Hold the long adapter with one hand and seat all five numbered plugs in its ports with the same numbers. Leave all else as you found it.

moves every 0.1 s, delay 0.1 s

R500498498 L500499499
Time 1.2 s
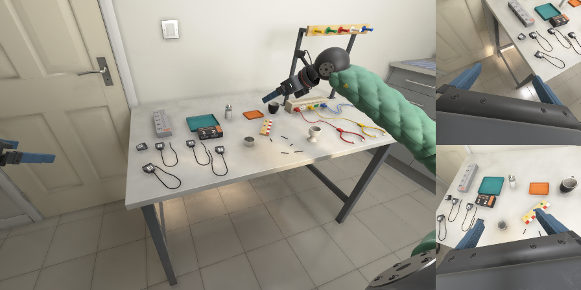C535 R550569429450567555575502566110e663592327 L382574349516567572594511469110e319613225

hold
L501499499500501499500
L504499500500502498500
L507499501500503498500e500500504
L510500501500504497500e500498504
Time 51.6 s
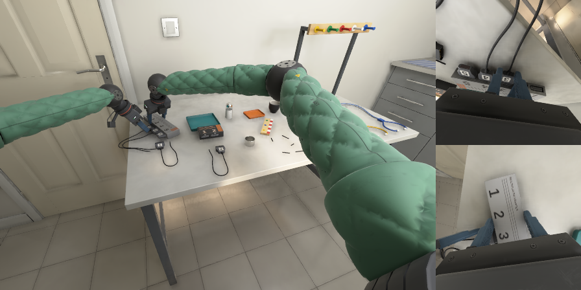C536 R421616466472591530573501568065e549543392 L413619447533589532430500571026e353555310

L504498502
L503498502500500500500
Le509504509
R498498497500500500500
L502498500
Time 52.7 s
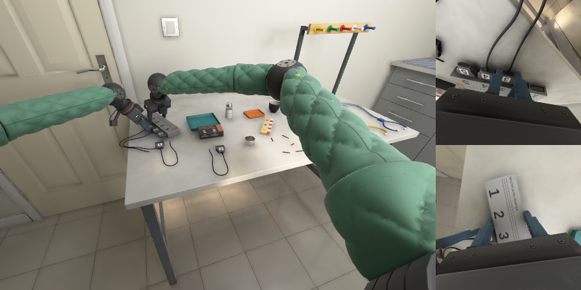C536 R422616466473591531573499568065e549543392 L414619449533589531429501571026e355554311

R494499493498500502500 L507499505
R493499492 L508499504
L506499502
R495499493 L504499501
R496498495 L502499499
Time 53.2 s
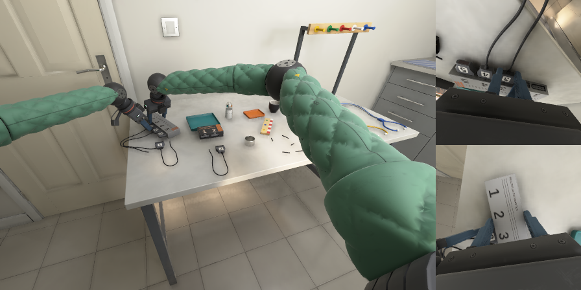C536 R421616466473591530573499568064e548543392 L415618450533589532429501570026e356554312

R497498496499501501500 L500499498
R498498497 L499499497501500500500
R499498498500500500500 L498499496500500501500
hold
R501498500
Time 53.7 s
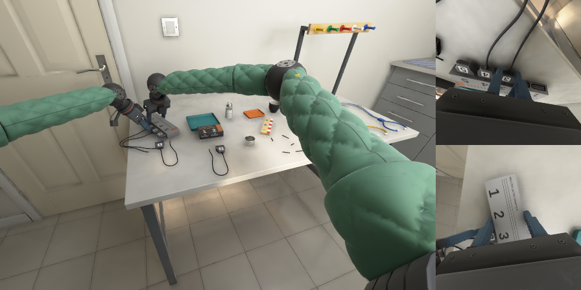C536 R421616465472591530573500568065e548543392 L415618449533589532429501570026e355554311

hold
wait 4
R501498500501500500517 L499499498500501500511
hold
L500499498500500501500
R500498499500500500500
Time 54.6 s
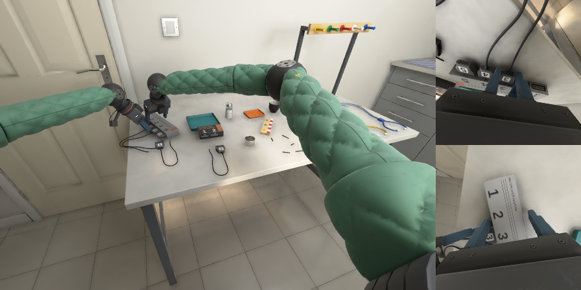C536 R421616466472591530573500568082e548543392 L414619449533589532429501570037e354554311

L498492497
L493482493
R500492498e489502500 L491475485500499500500e492492494
R500482498 L490473476500497500500e486487487
R504474501 L502479473500494501500
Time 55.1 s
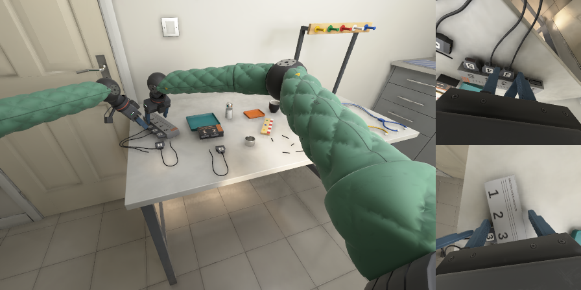C536 R421615466472591530573500568082e549543391 L412612444532589533428501569037e351551308

R513473506 L526491476499489501500
R522476512 L545499481498486501500
R529483517 L550501482498485501500e516486513
R528490517 L549501481498485501505e519484515
R524492514 L550500481498485501500e523486518
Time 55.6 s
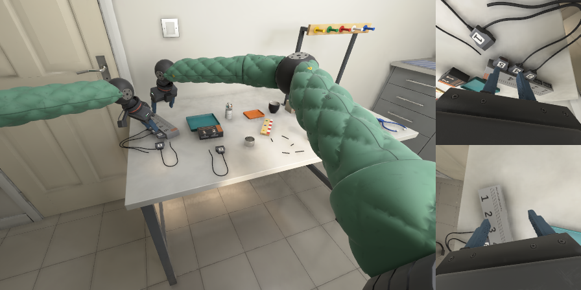C536 R431604472472591530573500568082e555538391 L429609433522590537414500551037e349540305

R518493510 L549500480498485501511e526488520
R512494506 L548502479498485501500e528490521
R505496502 L547500480498485500500e529492521
L547501481498485500500e532494522
L548501480498485501500e535496523
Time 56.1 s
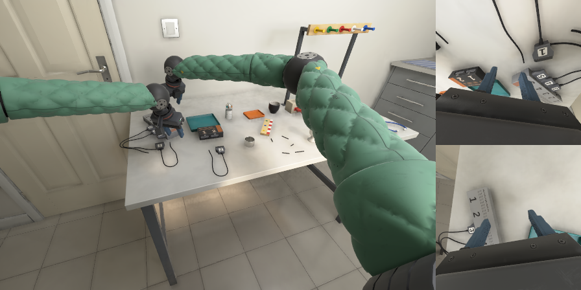C536 R438602477472591530573500568082e560538391 L455611423510592539403500525048e361530314

L550501479498485500500e537497523
L549500480498485500500e538497522
L548500480498485500500e541498522
L546500480498485500500e540499520
R500498498 L545501480498486500500e540502519
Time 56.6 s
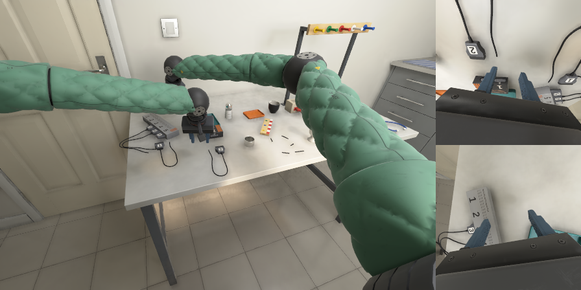C536 R437602476472591530573500568082e559538391 L482612413499593536400500496048e380524324

L539500483499488500500e535504516
L532500486499490500500e529506513
L522499490499493500500e522506510
L514499493499496500500
R499498499 L507499495500498500500
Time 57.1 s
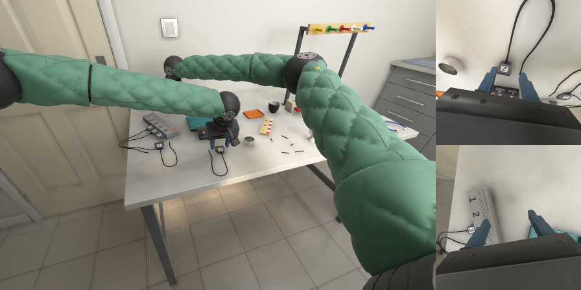C536 R437602476472591530573500568082e559538391 L500613406492594533403499477048e397522331

hold
R499498498 L501498498
hold
L500498499
L500502500500500499493
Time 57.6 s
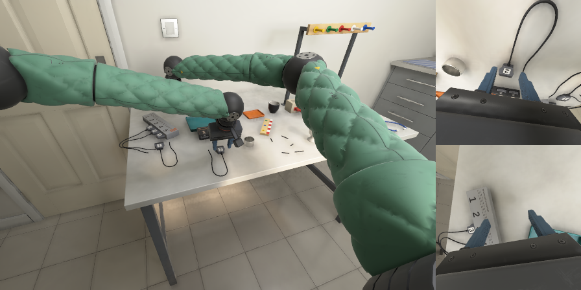C536 R437602476472591530573500568082e559538391 L501613405491594533403499476048e399522332

L500510501500501499500
L500515502500502500497
L500515503
R500498499 L500512502
L499508501e503510503
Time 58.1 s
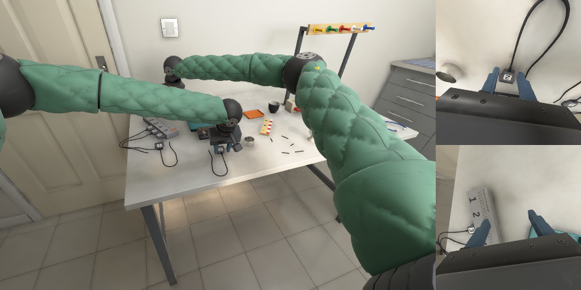C536 R437602476472591530573500568082e559538391 L501620407492594533402500478039e399526333

L499504500
L500500499
hold
L500498499500500499461
hold
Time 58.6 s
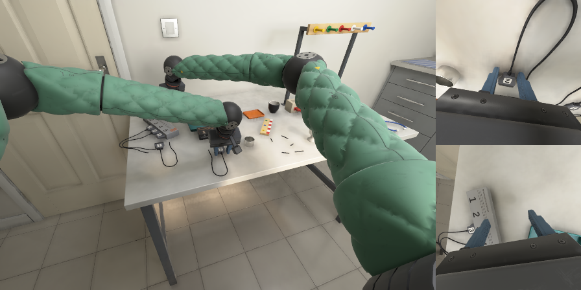C536 R437602476472591530573500568082e559538391 L501622407492594533402500478039e400527333

hold
L499499498
hold
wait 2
L500487499
L498476500500501500500
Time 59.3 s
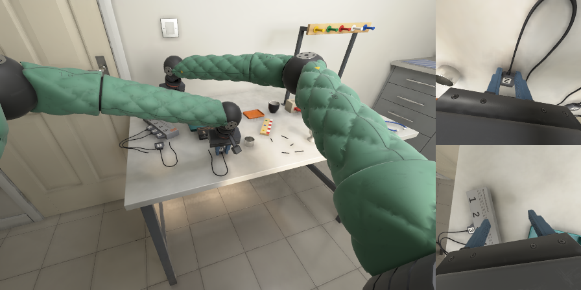C536 R437602476472591530573500568082e559538391 L501621407493594533402501478027e399527333

L487468503500504500500e489491494
L474468508500507500500e478492490
L462476513500510500500e469500488
L455489516500512500500e466509488
R499499499 L452495517500513500500
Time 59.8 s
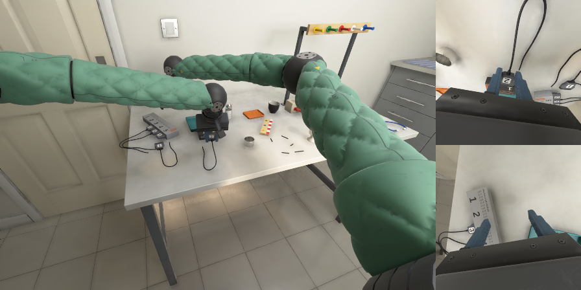C536 R437601477472591530573500568082e559538391 L489608412497594534400500491027e389521328

L453495517500513500500
L451495517500513500500
L453496516501513500500e472516488
R501498498 L453496516501513500500e475515488
R500497498 L453496516500513500500e478518490
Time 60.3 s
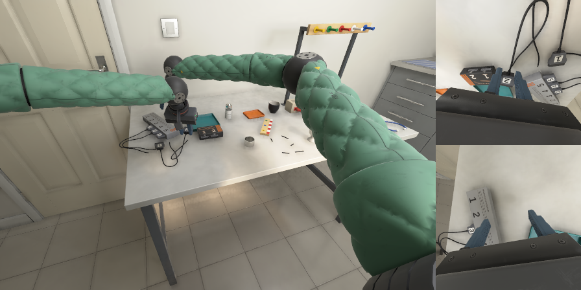C536 R437602476472591530573500568082e560538391 L463606421506594533401500516027e371526319

R495492495 L452497516500513500500e479522491
R487487491500500500503 L451498517500513500500e481522491
R478488485 L452499516501513500500e485523494
R472492481501500499500 L453498516501513500500e488521495
R473502482 L452498516500513501500
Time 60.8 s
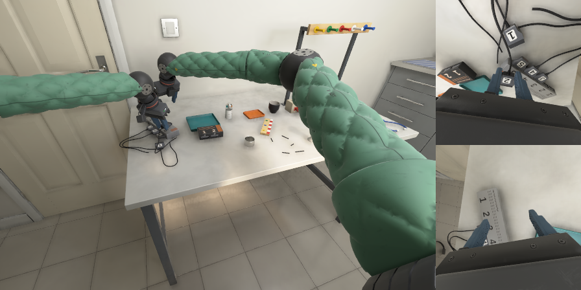C536 R431598472472591530573500568085e557536391 L437606431514594531408501540027e358533311

R478513485 L452499516500513501500
R485517489 L453501516501512500500
R489515491 L453501516501513500500
R493510493 L455500514500512500500e503520506
R496506495 L459500513500511500500e507515508
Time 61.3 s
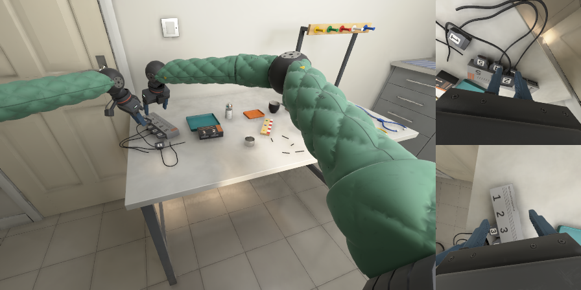C536 R421605466473591530573499568085e550537391 L411607440521594527421500561027e352542308

R498501497 L466500511501509501500e508517509
L475500508501507501500e509517509
L483499505500505500500e511511511
R501499499 L489499503500503500500e510510509
L495498501
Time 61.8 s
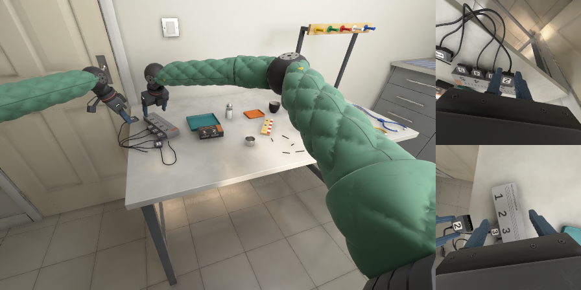C536 R421606465473591530573499568085e549538391 L396607445525594523430501571027e352546308

hold
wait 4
R501498499
hold
hold
hold
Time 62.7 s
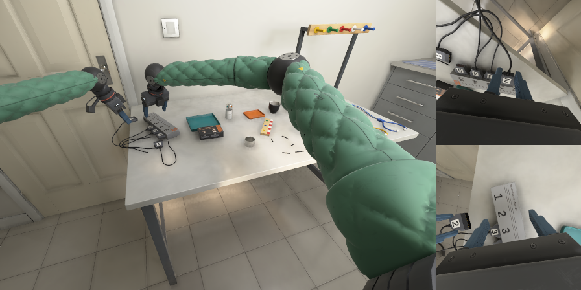C536 R421607465473591530573499568085e549538391 L395608446524594523430500572027e352547309

R500506499500499500496 L502507501500501500500
R500514499499499500493 L505517504500501501500
R500519499 L510523509
R500517499500501501492 L515520513
R500512499 L517515513
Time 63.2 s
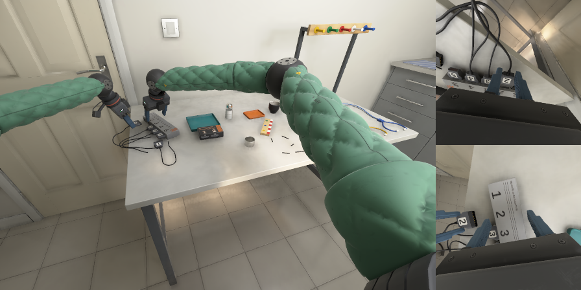C536 R421613465472592529573500569075e549541392 L398615449524594523431500572027e355551311

R501507498500500500500 L515509511500500501500e527513521
R500502498 L511503508e525510519
L507499505500500500500e519508514
hold
hold
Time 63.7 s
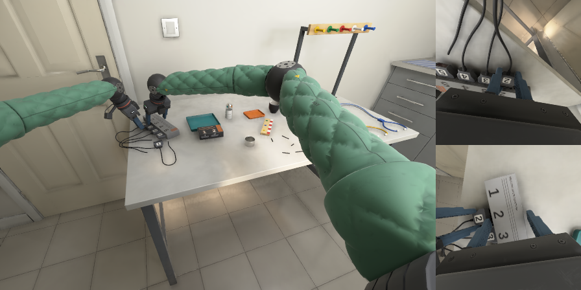C536 R421617465472591529573500568075e548544392 L404620454523595522431500572027e363553317

R500498499500500500460
R500498499500500500460
R500498499500500500460
R500498498500500500460
R500498498500500500490
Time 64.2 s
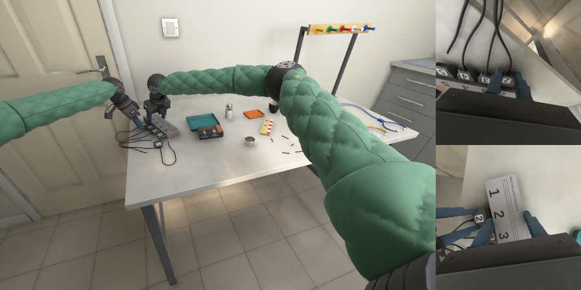C536 R421617465472591529573501568065e548544392 L404620454524595522431500572027e363553318

R500498499500500500490
R500498499500500500490
L500499499
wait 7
R499498498
hold
hold
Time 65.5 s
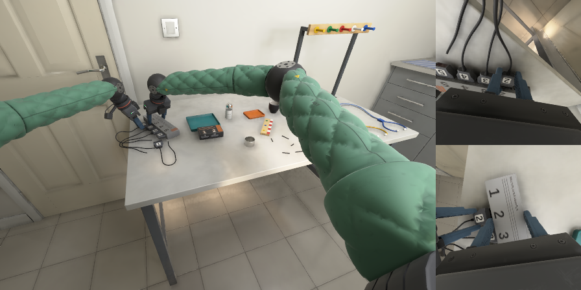C536 R421617465472592529573501568065e548544392 L404620454524595522431500572027e363553318

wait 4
L501497499
L502497500501500500500
L503497501
L504498501
L504498502
L504498502
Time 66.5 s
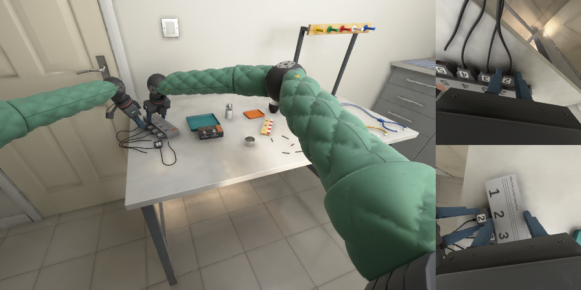C536 R421617465472592529573501568065e548544392 L406619455524594523431500572027e364553318

hold
hold
hold
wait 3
L498498497
L496498494
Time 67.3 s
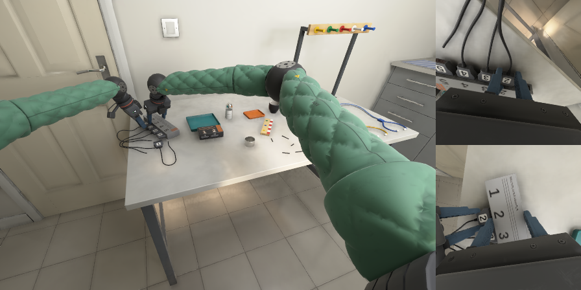C536 R421617465472592529573500568065e548544392 L406619456523595523431500572027e365554319

L495498494
L496498495
hold
hold
hold
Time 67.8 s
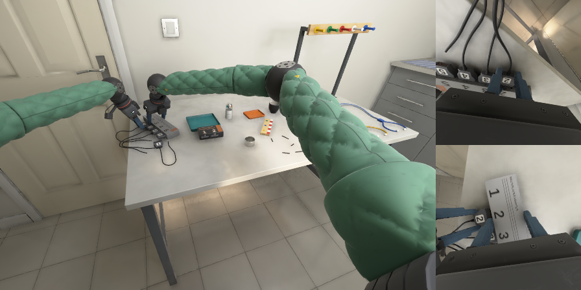C536 R421617465472592529573501568065e548544392 L405619454524594523431500572027e363554317

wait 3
L500499499501501499500
L500499500502501497500
L501499501
L503498502501500499500
L504498502
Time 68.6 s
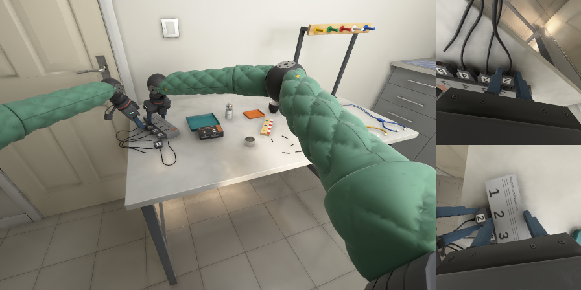C536 R421617465472592529573501568065e548544392 L405620455526593524432500573027e363555317

L504498502
hold
hold
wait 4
R498498497 L503498501
R498498496 L504498503501500499500
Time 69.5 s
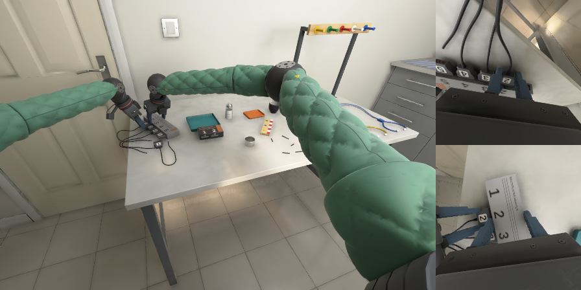C536 R421617465472592529573500568065e548544392 L406620456526593524432500573027e364555318

R497499495 L506498504
R495499494499499501500 L506499504502500499500
R494499493 L507499504
hold
hold
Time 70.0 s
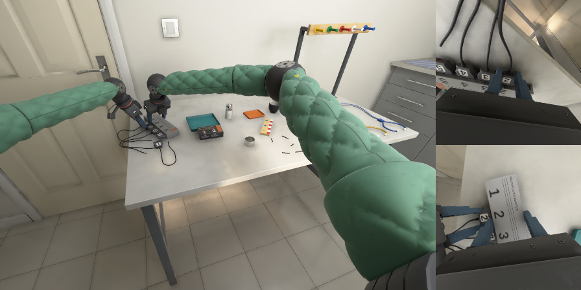C536 R421617466473591530574500567065e548543392 L407620457527593524432500573027e365556319

R495499494 L503498500
R496499495e490508500 L501498498e508505507
R498499496499498501500 L499498496501500500500
R499498497 L498498496
R501498499500499500500 L498498496
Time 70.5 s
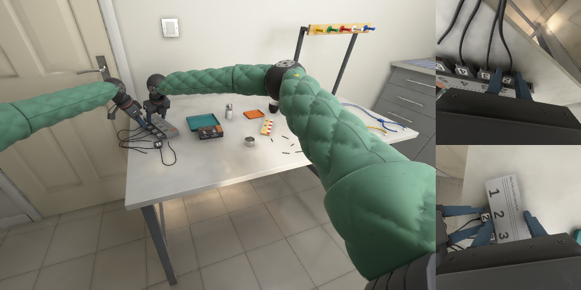C536 R420617465472591529573501568065e548543392 L407620457527593525432500573027e365555319

hold
L498498497
R501498500501500499500
hold
hold
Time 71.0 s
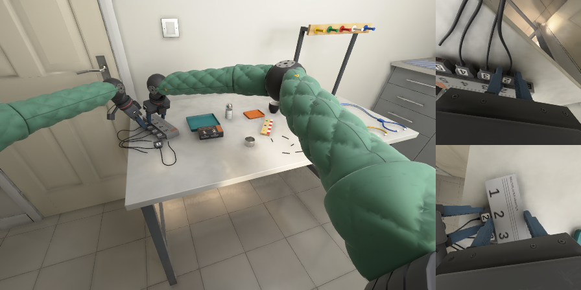C536 R420617465472591529573501569065e548543392 L407620456527593525432500573027e364555318

hold
L498498498500500501510
L498498498500500501509
hold
hold
L498492497
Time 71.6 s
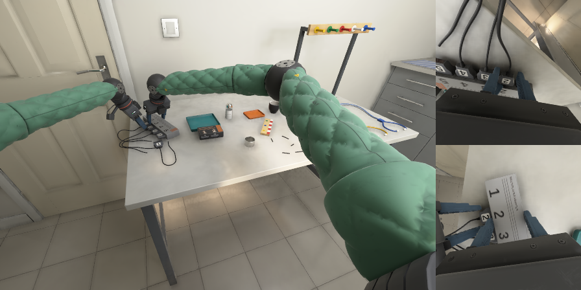C536 R421617465472592529573500568065e548543392 L406620456527593525432500573036e364555318

L495482494
R500498499500500500515 L490474487500499500500
L485471478500497500500
L490477474500492500500e482490486
L505490477499486500500e490492491
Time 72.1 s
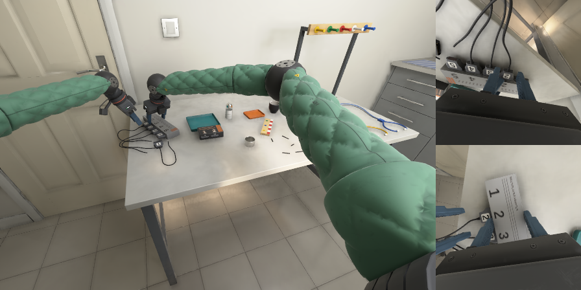C536 R421617465472592529573501569073e548543392 L402611451526593526430499572036e357550313

R498496501 L517498481499483500500e497494497
R494491507 L520502482499482500500e499495498
R488488512 L520500482500482500506e500493499
R483492514501500500500 L520501480500481500500e502492501
R484497514 L519501480499481500506e504492502
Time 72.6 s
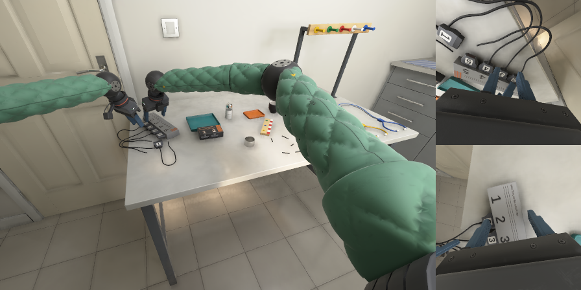C536 R418614468472592529573500569080e544543392 L409609441517593532412500547041e350542306

R489499510 L519501480499482500500e506492504
R496498505 L519500481500482500500
L520501480500482500500
L520501480499481500500
R500498499 L519501480499481500500e512493509
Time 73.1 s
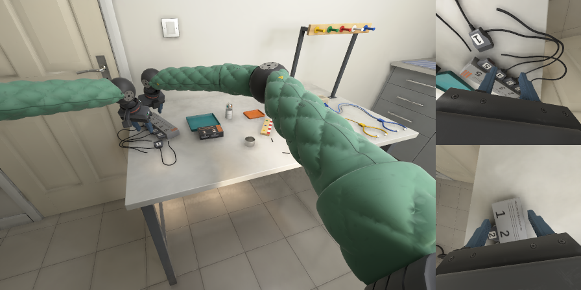C536 R413613473472591530573500569080e537544391 L420611430505593535401500514047e351533305

L520501480499481500500
L519501480499482500500
L519501481500483500500
L517500482500483500500
L515500483499485500500e512499510
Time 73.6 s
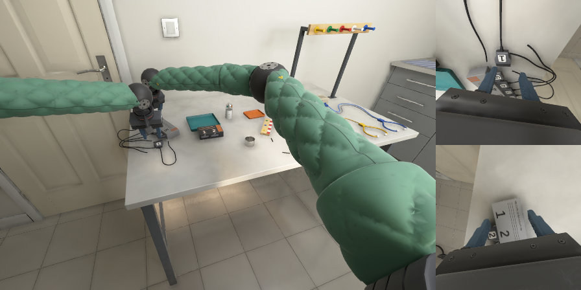C536 R413613474472591530573500569080e536544391 L430612420492594534402500479047e355527308

L513500486499488500500e511500509
L509500490500492500500e509503508
L506500493500495500500
L503499496500497500500
R499498498
